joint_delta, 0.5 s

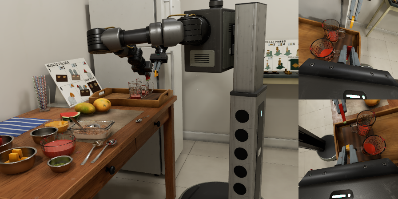R joints 102 44 -115 100 -40 35 -126, 510 -177 944, -16 65 -74, 97 24 0, 10. L joints 86 31 -102 119 -23 -14 -92, 475 -27 942, 19 -80 -58, -97 -23 0, 11. Torso joints 695. Base. Camera -450 1327 1178, 55 -80 -23, -83 -55 -4

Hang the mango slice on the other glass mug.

R491392454261502636427499 L505529501367503645439498 T498 B500500500
